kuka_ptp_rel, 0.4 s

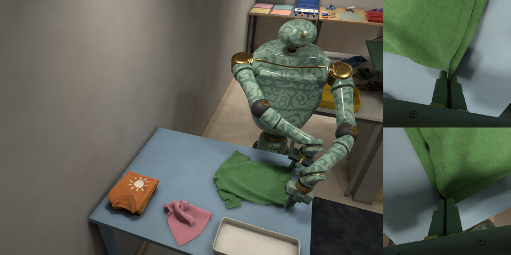R joints 79 -22 -114 56 127 -104 119, 344 100 33, -20 -29 -94, -7 -95 31, 2. L joints 63 14 -64 53 89 -80 -128, 599 87 30, 12 -31 -94, 5 95 -31, 3. Torso joints 355. Base. Camera 1480 -75 1072, -76 -24 -60, -29 96 -2

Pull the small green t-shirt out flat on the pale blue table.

R: PTP_REL {A1 -1.02, A2 0.15, A3 1.27, A4 -0.30, A5 -1.17, A6 -1.15, A7 0.53}
R: GRIP(5.5)
L: PTP_REL {A1 -0.08, A2 -0.26, A3 0.05, A4 -0.66, A5 -0.14, A6 0.33, A7 -0.53}
L: GRIP(5.9)
